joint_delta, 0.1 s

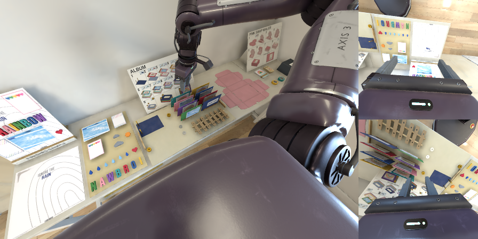R joints 137 49 -136 108 -72 24 -69, 473 -280 305, 3 0 -100, -50 87 -2, 36. L joints -14 143 13 89 -81 51 107, 453 420 464, 0 0 -100, 0 100 0, 110. Torso joints 803. Base. Head -31 58. Camera 115 -35 699, 45 -27 -85, -51 -86 0

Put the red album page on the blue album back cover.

R475556481469496456653500 L499501500499500500500500 B500500500
